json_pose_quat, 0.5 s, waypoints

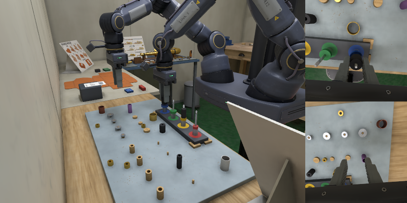R 574 -148 967, 0 0 -100, 1 -100 0, 35. L 405 -73 895, 0 0 -100, 0 -100 0, 24. Base. Camera 756 577 1174, -39 -85 -37, -90 43 -3
{"right": {"position": [0.574, -0.148, 0.967], "rotation": [0.000, 1.000, 0.004, 0.000], "gripper": 0.035}, "left": {"position": [0.405, -0.073, 0.895], "rotation": [0.001, -1.000, -0.001, 0.001], "gripper": 0.024}, "base": [0.000, 0.000, 0.000]}

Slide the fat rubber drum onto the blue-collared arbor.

{"right": {"rotation": [-0.001, 1.000, 0.000, -0.001]}, "left": {"position": [0.405, -0.072, 0.888], "rotation": [-0.002, -1.000, -0.002, 0.002], "gripper": 0.038}}
